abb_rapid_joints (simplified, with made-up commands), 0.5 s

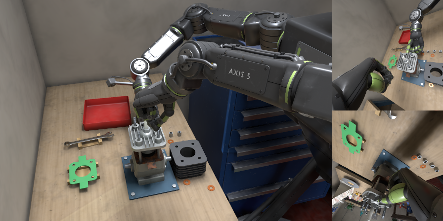R joints 75 74 -99 94 145 -51 90, 458 -249 133, 21 98 1, -4 2 -100, 7, tips 22 16 128, 19 33 77, 6 44 74, -10 40 66, -22 39 59. L joints 116 16 -106 95 97 -47 29, 479 -78 280, 0 0 -100, -60 80 0, 0, tips 17 -47 119, 24 -50 125, 7 -45 123, -10 -42 57, -22 -41 52. Torso joints 431. Base. Camera 666 439 706, -31 -76 -57, -93 38 0
T_ROB_R: MoveAbsJ [74.5,73.8,-99.0,93.7,145.2,-51.1,90.4], v10, fine, tool0;
T_ROB_R: g_MoveTo 7.0;
T_ROB_R: Set_thumb [22.2,16.4,127.8];
T_ROB_R: Set_index [19.4,33.3,76.5];
T_ROB_R: Set_middle [6.3,43.6,74.3];
T_ROB_R: Set_ring [-9.9,40.0,66.1];
T_ROB_R: Set_little [-21.6,39.0,59.1];
T_ROB_L: MoveAbsJ [115.7,16.0,-105.6,95.4,96.6,-46.8,28.7], v10, fine, tool0;
T_ROB_L: g_MoveTo 0.0;
T_ROB_L: Set_thumb [17.0,-46.8,119.1];
T_ROB_L: Set_index [24.1,-49.9,125.0];
T_ROB_L: Set_middle [7.1,-45.4,122.6];
T_ROB_L: Set_ring [-10.0,-42.5,57.0];
T_ROB_L: Set_little [-21.9,-41.3,51.7];
Set_torso [431.1];
Set_base [0.0,0.0,0.0];

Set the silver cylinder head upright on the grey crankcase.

T_ROB_R: MoveAbsJ [72.9,77.9,-99.3,99.4,145.5,-43.0,91.1], v50, fine, tool0;
T_ROB_R: g_MoveTo 7.3;
T_ROB_R: Set_thumb [29.0,16.7,128.0];
T_ROB_R: Set_index [19.3,33.2,76.5];
T_ROB_R: Set_middle [6.3,43.6,74.5];
T_ROB_R: Set_ring [-10.1,39.7,65.8];
T_ROB_R: Set_little [-21.3,39.0,59.2];
T_ROB_L: MoveAbsJ [115.9,16.0,-105.6,95.8,96.4,-46.8,29.2], v10, fine, tool0;
T_ROB_L: Set_thumb [13.6,-36.4,120.9];
T_ROB_L: Set_index [24.9,-52.3,126.0];
T_ROB_L: Set_middle [5.0,-49.6,125.5];
T_ROB_L: Set_ring [-9.9,-42.2,57.7];
T_ROB_L: Set_little [-21.3,-41.2,52.5];
Set_base [-0.2,0.0,0.0];
